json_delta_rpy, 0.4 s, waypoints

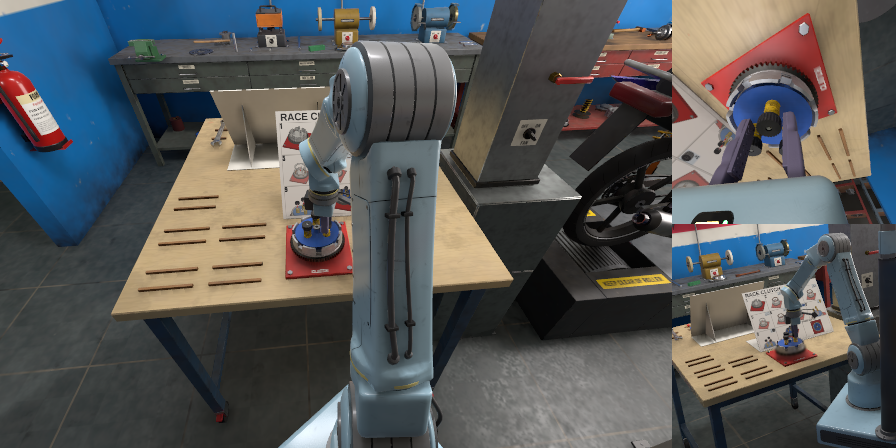R 442 -205 106, 1 0 -100, -65 76 -1, 34. Head -40 42. Camera 4 131 611, 57 -48 -67, -64 -76 0

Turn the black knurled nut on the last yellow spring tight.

{"arm": {"position": {"x": -1.2, "y": -6.9, "z": -0.1}, "rotation": {"roll": 0.0, "pitch": 0.1, "yaw": 25.4}, "grip": 0.21}, "head": {"pan": 0.2, "tilt": 0.0}}
